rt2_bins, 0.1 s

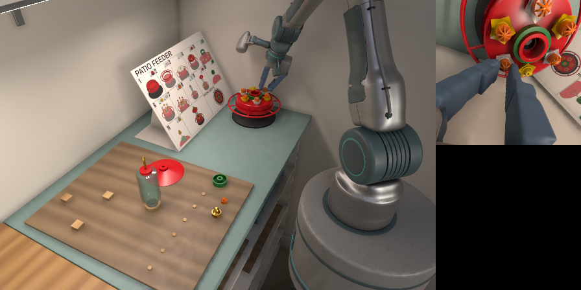R 461 -419 111, 29 -14 -95, 93 25 25, 15. Base. Camera 64 645 694, 39 -69 -61, -88 -48 -1

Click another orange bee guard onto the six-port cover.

0 128 128 129 128 128 128 183 128 128 128
